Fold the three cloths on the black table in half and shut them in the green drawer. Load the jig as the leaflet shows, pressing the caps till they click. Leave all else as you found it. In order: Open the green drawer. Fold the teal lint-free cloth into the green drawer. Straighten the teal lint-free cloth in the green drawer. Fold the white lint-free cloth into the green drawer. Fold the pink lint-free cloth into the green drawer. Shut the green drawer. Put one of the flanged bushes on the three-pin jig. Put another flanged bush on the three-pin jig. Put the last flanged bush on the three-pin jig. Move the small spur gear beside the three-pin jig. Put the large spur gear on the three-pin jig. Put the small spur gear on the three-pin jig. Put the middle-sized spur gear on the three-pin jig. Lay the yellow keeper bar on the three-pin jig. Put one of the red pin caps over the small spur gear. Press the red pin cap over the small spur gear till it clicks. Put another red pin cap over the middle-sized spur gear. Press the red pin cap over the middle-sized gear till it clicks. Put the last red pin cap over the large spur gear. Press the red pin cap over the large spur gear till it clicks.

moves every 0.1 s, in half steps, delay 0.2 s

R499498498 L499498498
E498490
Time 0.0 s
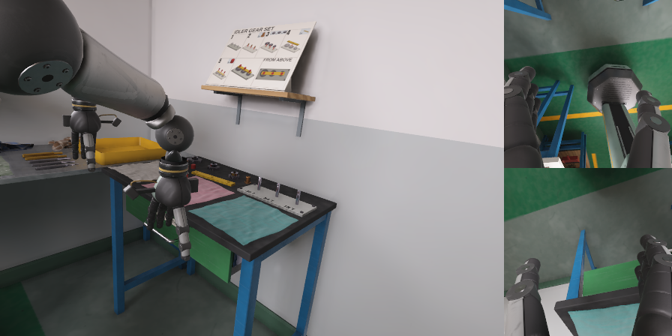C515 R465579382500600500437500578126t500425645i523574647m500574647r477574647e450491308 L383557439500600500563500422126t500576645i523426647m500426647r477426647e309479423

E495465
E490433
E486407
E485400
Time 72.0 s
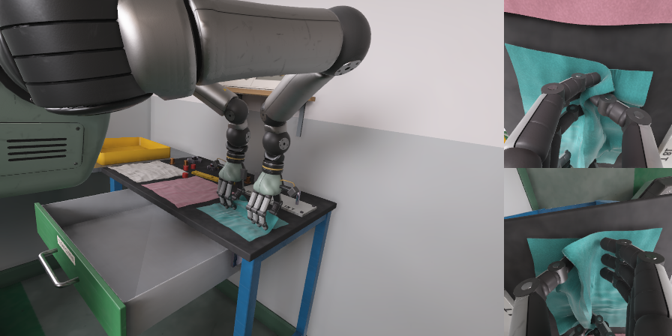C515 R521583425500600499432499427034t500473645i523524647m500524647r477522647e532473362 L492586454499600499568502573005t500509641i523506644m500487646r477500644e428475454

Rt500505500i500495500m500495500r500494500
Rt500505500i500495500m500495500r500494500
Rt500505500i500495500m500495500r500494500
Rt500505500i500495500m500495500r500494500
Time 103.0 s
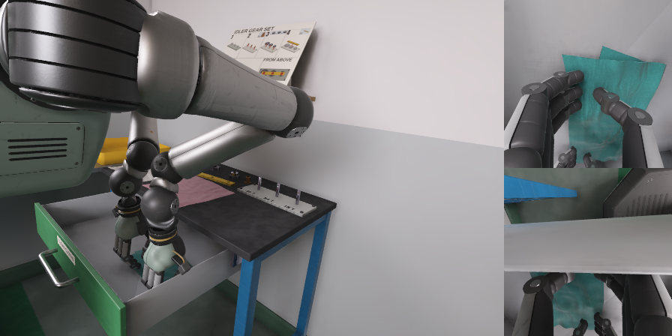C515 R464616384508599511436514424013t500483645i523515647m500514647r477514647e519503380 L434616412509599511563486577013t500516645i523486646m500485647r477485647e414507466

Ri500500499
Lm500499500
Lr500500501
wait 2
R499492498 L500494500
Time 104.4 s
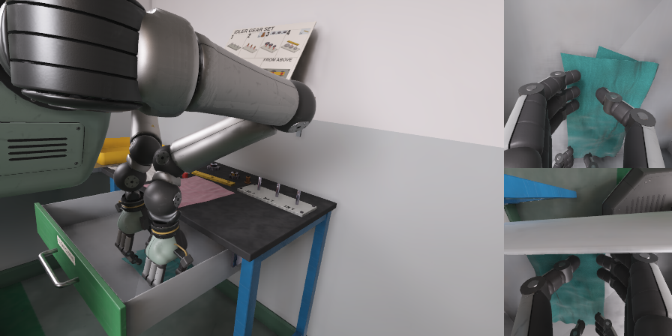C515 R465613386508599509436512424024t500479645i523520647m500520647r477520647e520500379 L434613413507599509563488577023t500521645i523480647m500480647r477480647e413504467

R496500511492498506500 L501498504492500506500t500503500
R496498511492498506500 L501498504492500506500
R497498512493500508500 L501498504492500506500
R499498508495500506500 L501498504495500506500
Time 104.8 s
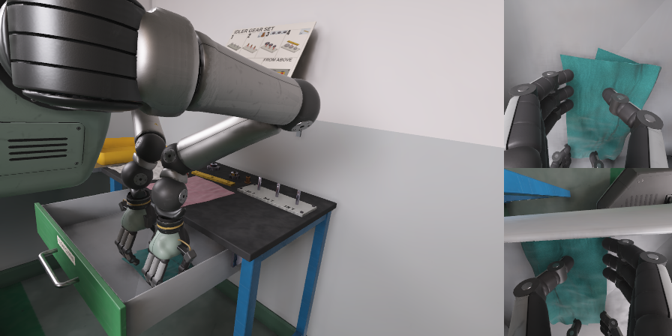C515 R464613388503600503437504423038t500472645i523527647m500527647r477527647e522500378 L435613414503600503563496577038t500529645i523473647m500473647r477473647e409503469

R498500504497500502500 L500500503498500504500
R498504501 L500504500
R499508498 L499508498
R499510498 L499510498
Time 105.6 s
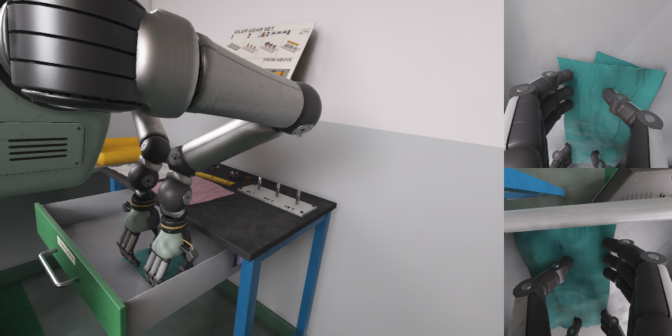C515 R463615390500600499436500423039t500471645i523527647m500527647r477528647e522501377 L435615415499600500564500577038t500529645i523473647m500473647r477473647e407504470

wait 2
R500500500 L499500498
R500502500 L499502498
R500504497 L499504498
R500504497 L499504498
R499504498
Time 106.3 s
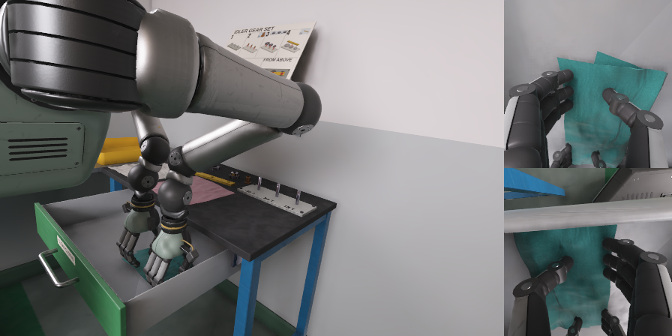C515 R464616390500600499436500423039t500471645i523527647m500527647r477528647e522501377 L435616415499600500564500577038t500529645i523473647m500473647r477473647e407504470

R499504498 L499504498
R499504498
Lr500499500
R499504498t500499500 L500502500498500501500t500501500m500499500
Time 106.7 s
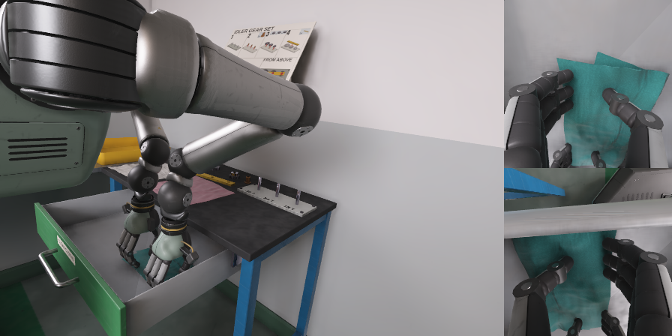C515 R464617390500600500436500423039t500471645i523527647m500527647r477528647e522502377 L435616415500600500564500577038t500529645i523473647m500473647r477473647e407505470

hold
L499504498
Rt500499500 Lt500501500
Ri500501500
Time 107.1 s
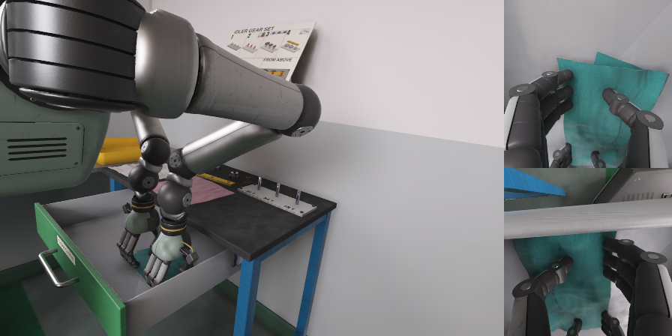C515 R464617390500600500436500423039t500471645i523527647m500527647r477528647e522502377 L435616415499600500564501577038t500529645i523473647m500473647r477472647e406505470

L499502498t500501500
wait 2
L499502498500500500500
R499502498500500500500 L499502498502500499500
R499504498 L499504498
hold
Rt500503500i500497500m500497500r500497500 Lt500498500i500504500m500503500r500503500
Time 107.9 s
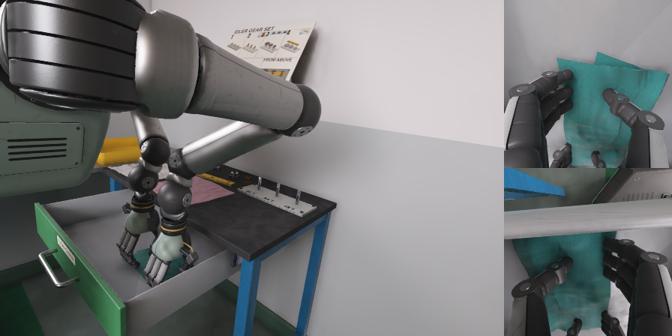C515 R464617390500600500436500423039t500471645i523527647m500527646r477527647e522502377 L435616415500600500564500577039t500529645i523473647m500473647r477473646e406505470

Rt500504500i500495500m500495500r500495500 Lt500496500i500505500m500505500r500504500
Li500505500
R499502498t500504500i500495500m500495500r500495500 L499502498t500496500i500505500m500505500r500504500
R499502498500500500500t500504500i500495500m500496500r500495500 Lt500496500i500505500m500504500r500504500
R499504498t500504500m500496500 Lt500496500i500505500m500504500r500504500
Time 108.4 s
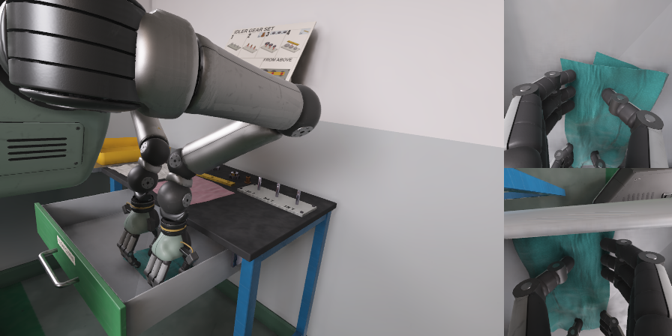C515 R464617390500600500436500423033t500473645i523524646m500524646r477524646e522502377 L435617415500600500564500577033t500527644i523477647m500477646r477476646e406505470

Rt500504500i500496500m500496500r500496500 L500504500i500505500m500504500r500504500
Ri500496500m500496500r500496500 Lt500496500i500505500m500504500r500504500
Rt500504500i500496500m500496500r500496500 Li500505500m500504500
Ri500496500m500496500r500496500 L499502498t500497500i500505500m500504500r500504500
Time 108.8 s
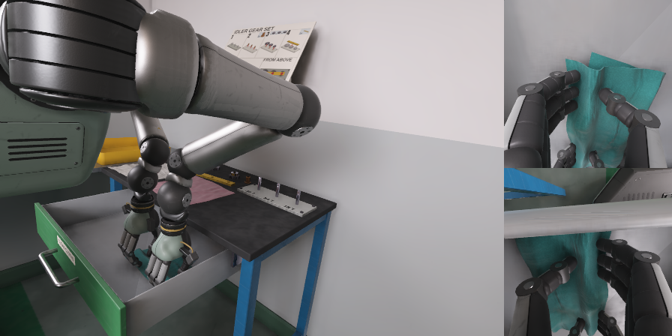C515 R464617390501600500437500423025t500477644i523519646m500519646r477519646e522502377 L435617415500600500564500577024t500523644i523482646m500481646r477480646e407505470

Rt500503500i500496500m500496500r500496500 Lt500497501i500504501m500504501
Rt500503501i500496501m500496501r500496501 L499504498t500497501i500505501m500504501r500504501
Rt500503501i500496501m500496501r500496501 Lt500497501i500505500m500504500
Ri500496500m500496500r500496500 Lt500496501i500506500m500505500r500504501
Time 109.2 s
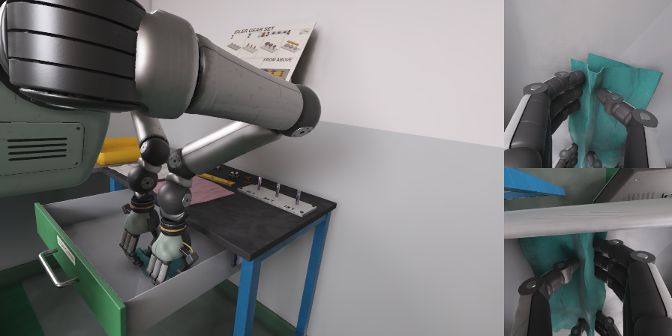C515 R464617390500600500437500423017t500480644i523514646m500515646r477515646e522502377 L435617415500600500564500577017t500520644i523488647m500486646r477484646e407505470

Rt500504500i500495500m500495500r500495500 L500504500t500495500i500506500m500505500r500505500
Rt500505500i500495500m500494500r500494500 Lt500495500i500505500m500505500r500505500
Ri500495500 Lt500495500i500506500m500505500r500505500
Rt500504500i500495500m500494500r500494500 L499502498t500495500m500505500r500505500
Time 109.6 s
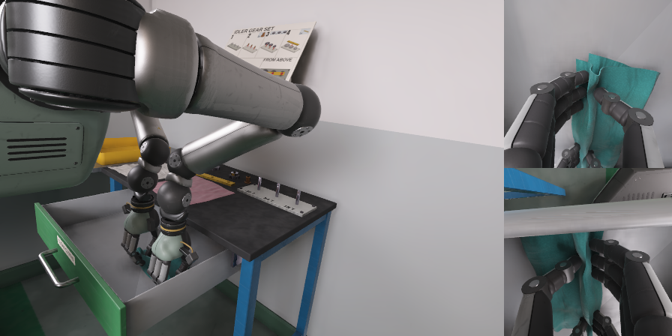C515 R464617390500600500437500423010t500483645i523510647m500511647r477510647e522502377 L435616415500600500564500577008t500516645i523494647m500491647r477489647e407505470

R499504498t500500501i500495500m500494500r500494500 Lt500500501m500505500r500505500
Rt500499500i500495500m500494500r500494500 Lt500501500m500506499r500505500
R499504498t500503499i500498499m500497499r500498499 Lm500502499r500505500
Rt500510496i500496498m500495497r500496497 Lt500496498i500502499m500503498r500501499
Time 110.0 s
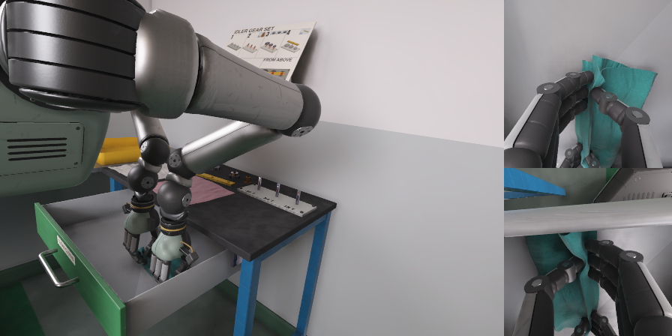C515 R463617390500600500437500423004t500485645i523504647m500506647r477505647e522502377 L435616415500600500564500577002t500514645i523498647m500494648r477494647e407505470

R502504499t500515494i500495497m500493496r500494496 Lt500490497i500505498m500505498r500502498
Rt500515494i500495497m500492496 Lt500486495i500507497m500508497r500504497
L497504500t500485494m500509496r500505497
Li500505497
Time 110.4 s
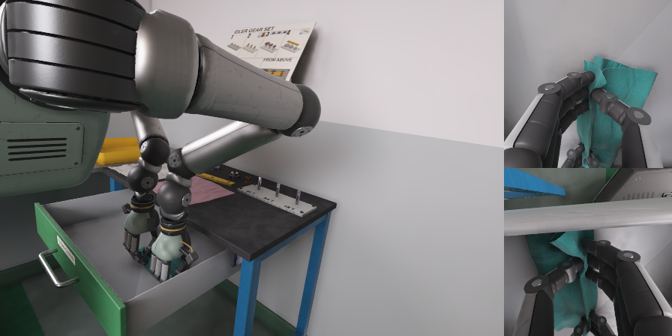C515 R463617390500600500437500423002t500486645i523501646m500505647r477501646e522502377 L435616415500600500564500577002t500514645i523500647m500494647r477497646e407505470

Ri500497499 Lt500487494i500503498
Lr500503499
R500504497
hold
hold
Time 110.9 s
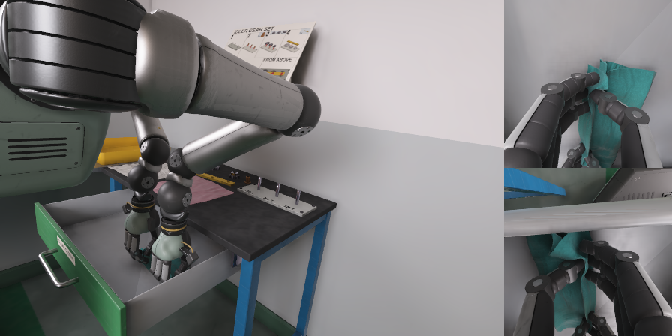C515 R464617390500600500437500423002t500487645i523498644m500506647r477501645e522502377 L435616415500600500564500577001t500512645i523505644m500493647r477499645e407505470

hold
R498500497 L497498500
R498494497 L497494500
R499486496 L499486498
R499480496 L498478497
R499474496 L495474496
R498470497 L495472496
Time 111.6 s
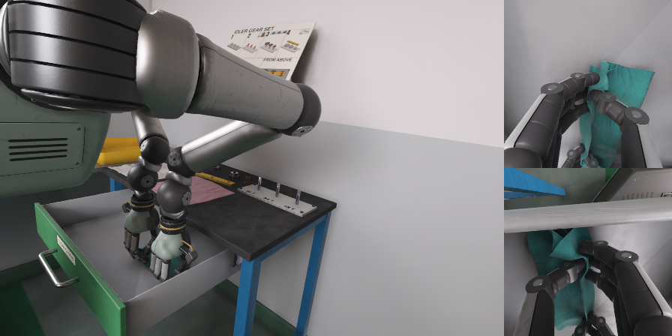C515 R463615390500600500437500423002t500488644i523498644m500507647r477500645e522501377 L435615415500600500564500577001t500511644i523505644m500493647r477499645e407504470

R498470497 L498470497
R498472497 L498470497
R498472497 L498472497
R498470497 L495472496
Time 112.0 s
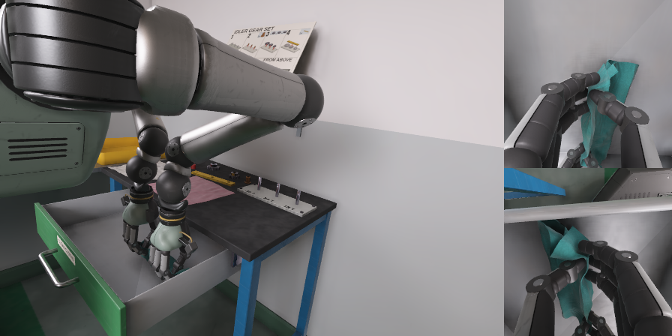C515 R463609390500600500437500423002t500488644i523497644m500507648r477500645e523497377 L434609414500600500564500577001t500511644i523505644m500493648r477499645e406500470

R499470496 L495472496
R499470496 L498470497
R496472495 L498470497
R498472497 L496472495
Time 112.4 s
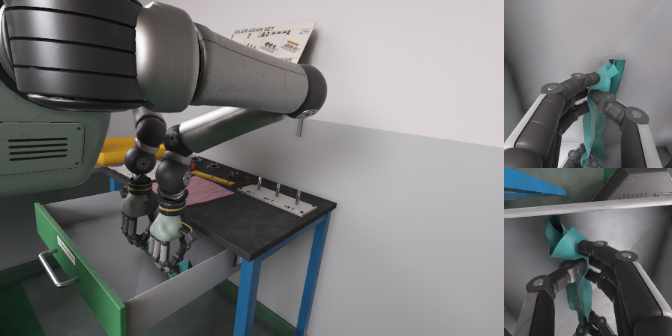C515 R463604389500600500436500423002t500488644i523497644m500507648r477500645e523492377 L434604414500600500564500577001t500511644i523505644m500493648r477499645e406496471

R498474497 L498474497
R498476497 L496478498
R498482497 L498482497
R498488497 L498486497
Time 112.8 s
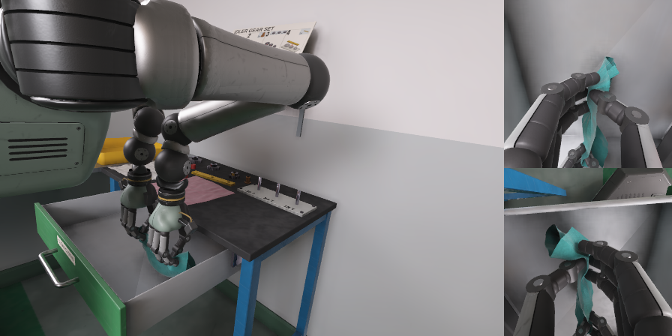C515 R462598389500600500437500423002t500488644i523497644m500507648r477500645e524488376 L433597413500600500564500577001t500511644i523505644m500493648r477499645e406491471

hold
hold
hold
R505498504e499494498 L504500505
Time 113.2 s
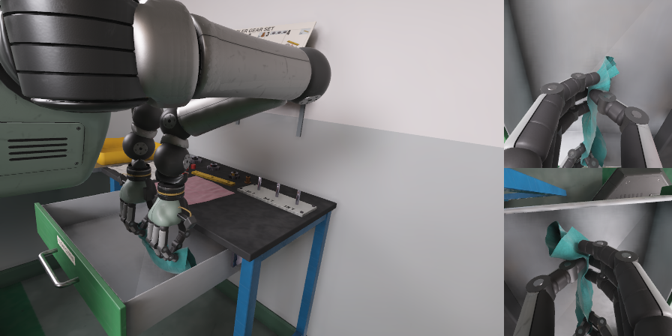C515 R462594389500600500436500423002t500488644i523497644m500507648r477500645e524486376 L433594413500600500564500577001t500511644i523505644m500493648r477499645e406489471

R509498508e502490496 L507500510e496492501
R512498516 L512498516
R517500522 L516498521
R518500524 L518500524
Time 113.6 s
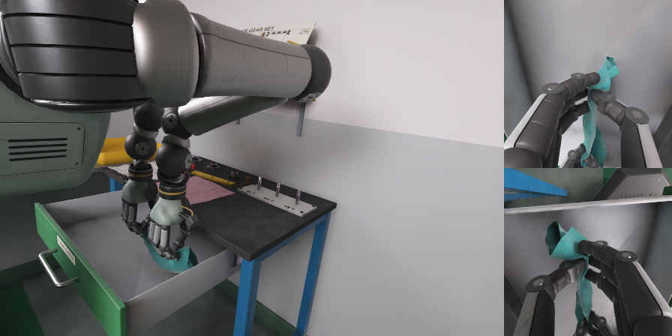C515 R463594390500600500436500423002t500488644i523497644m500507648r477500645e524485376 L434594414500600500564500577001t500511644i523505644m500493648r477499645e405489471

R517500522 L518502524
R516502521 L514502519
R512502513 L511502514
R508502507 L507504510
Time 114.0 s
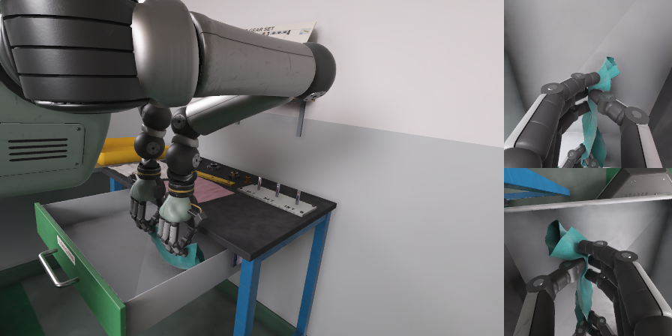C515 R467594395500600500436500423002t500488644i523497644m500507648r477500645e525484374 L438594419500600500564500577001t500511644i523505644m500493648r477499645e403488472

R504504505 L502506503
R501512502 L500514500
R498522497 L499520498502500499500
R496526495 L496524495
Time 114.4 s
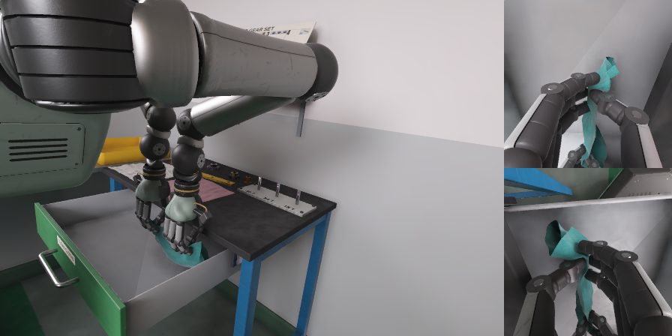C515 R469595398500600500437500423002t500488644i523497644m500507648r477500645e526485374 L440595422500600500564500577001t500511644i523505644m500493648r477499645e402488473

R495524494 L495526494
R493522490 L491522492
R490518487 L489518488
R488516484 L488516484
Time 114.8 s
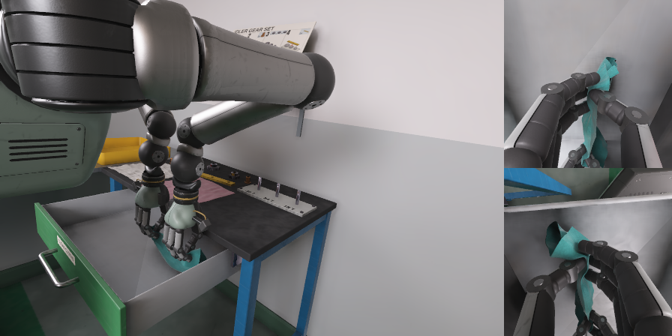C515 R468601397500600500436500423002t500488644i523497644m500507648r477500645e525489375 L439601421500600500564500577001t500511644i523505644m500493648r477499645e403492472

R486516481 L487516482
R486514481 L484514482
R486514481 L483514480
R486516481 L484514482
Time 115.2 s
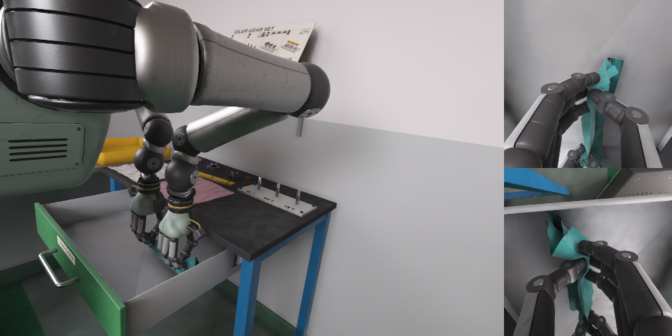C515 R466605394500600500437500423002t500488644i523497644m500507648r477500645e524493376 L437605418500600501564499577001t500511644i523505644m500493648r477499645e404496472

R486514481 L484514482e508510497
R487514482 L486516481
R487514482 L487514482
R487514482e490512507 L486514485
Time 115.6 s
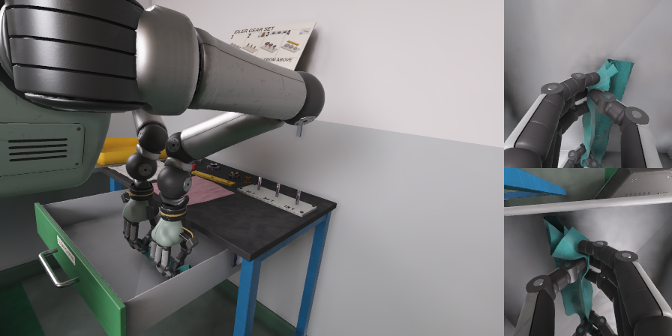C515 R462608391500600500437500423002t500488644i523497644m500507648r477500645e523497377 L434608415500600501564500577001t500511644i523505644m500493648r477499645e406500471

R485514484 L485514484
R485512484 L485512484
R488510484 L486510485
R490508487 L492508489
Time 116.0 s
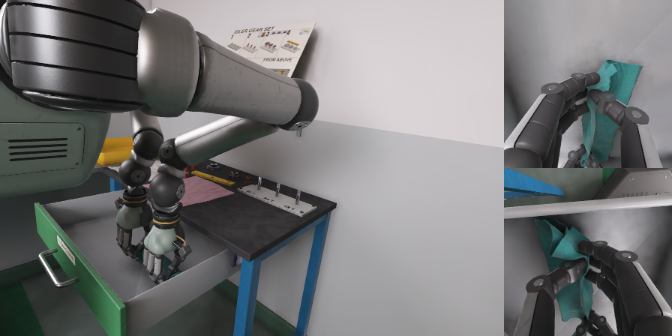C515 R460612387500600500437500423002t500488644i523497644m500507648r477500645e521500379 L431612411500600501564499577001t500511644i523505644m500493648r477499645e408503470

R494504492 L494504492
hold
hold
R499500498
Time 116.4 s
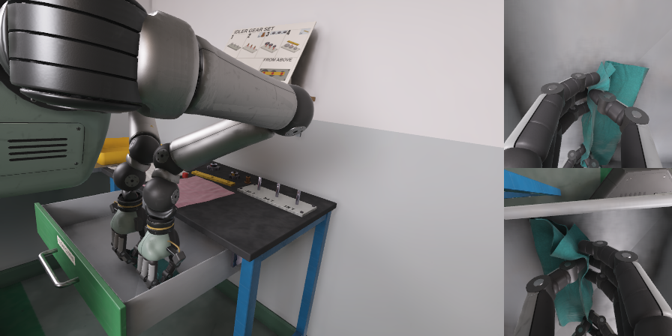C515 R458614385500600500437500423002t500488644i523497644m500507648r477500645e519502380 L429614409500600501564500577001t500511644i523505644m500493648r477499645e408506469

hold
Rt500511495m500490496 L499500498i500501500m500510496r500502499
R500498497t500503498i500508502m500498498r500505501 Lt500497498i500491502m500502498r500494501
Rt500489500i500521503m500514499r500521502 Lt500512500i500476503m500486499r500479502
Rt500478501i500527502m500518499r500526501 L499498498t500522501i500464502m500482499r500473502
Rt500477501i500529501m500524499 Lt500524501m500476500r500478501
